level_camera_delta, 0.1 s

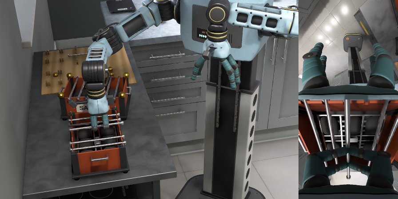R -197 846 1228, 0 100 1, -18 -1 98, 0, tips 19 -7 107, 19 7 107, -19 7 107, -19 -7 107. L 182 664 1224, 0 100 0, -87 0 49, 112, tips 19 66 131, 19 -66 131, -19 -66 131, -19 66 131. Base. Camera 960, -2 51 86, 100 4 0

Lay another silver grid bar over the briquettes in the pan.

R498506496499500501500t500508494i500487490m500487488r500513489 L500500501 B500500500
